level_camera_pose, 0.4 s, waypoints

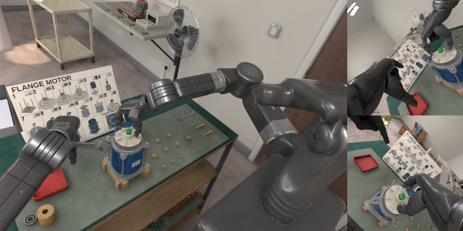R -62 558 587, 0 100 0, -83 0 56, 52, tips 15 13 125, 24 80 126, 6 80 126, -10 40 66, -22 39 59. L -201 519 467, -6 94 34, 18 34 -92, 72, tips 15 12 123, 15 -105 124, 6 -44 74, -10 -40 66, -21 -39 60. Base. Camera 1664, 11 62 77, 99 -17 0
R485639397500600500417500556052t500500500i500500500m500500500r500500500l500500500 L450630367494594534518534408072t500500500i500500500m500500500r500500500l500500500 B500500500

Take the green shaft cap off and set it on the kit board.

R485641397500600500417500556052i500499500 L450630367494594534518534408071i500500501
